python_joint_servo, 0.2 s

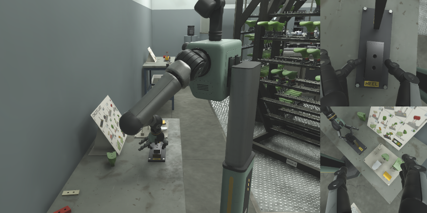R joints 95 77 -96 110 -59 27 141, 497 -285 332, 13 61 -78, 98 -20 1, 126, tips 0 -75 145, 23 74 147, 0 74 147, -23 74 147. L joints 31 50 -79 119 -34 -41 151, 354 77 46, 24 -39 -89, -86 -52 0, 52, tips 0 36 144, 23 -103 129, 0 -34 146, -23 -103 129. Torso joints 928. Base. Camera -428 1234 773, 52 -79 -32, -84 -54 -1
right.servo_j([1.651, 1.350, -1.669, 1.912, -1.036, 0.467, 2.460])
right.gripper.move(0.126)
right.move_thumb(0.000, -0.075, 0.145)
right.move_index(0.023, 0.074, 0.147)
right.move_middle(0.000, 0.074, 0.147)
right.move_ring(-0.023, 0.074, 0.147)
left.servo_j([0.534, 0.874, -1.371, 2.083, -0.599, -0.715, 2.638])
left.gripper.move(0.052)
left.move_thumb(0.000, 0.036, 0.144)
left.move_index(0.023, -0.103, 0.129)
left.move_middle(0.000, -0.034, 0.146)
left.move_ring(-0.023, -0.103, 0.129)
torso.move(0.928)
base.move(0.000, 0.000, 0.000)

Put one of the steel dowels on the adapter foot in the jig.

left.servo_j([0.542, 0.880, -1.362, 2.104, -0.626, -0.721, 2.665])
left.gripper.move(0.046)
left.move_thumb(0.000, 0.031, 0.144)
left.move_index(0.023, -0.102, 0.129)
left.move_middle(0.000, -0.029, 0.146)
left.move_ring(-0.023, -0.102, 0.129)
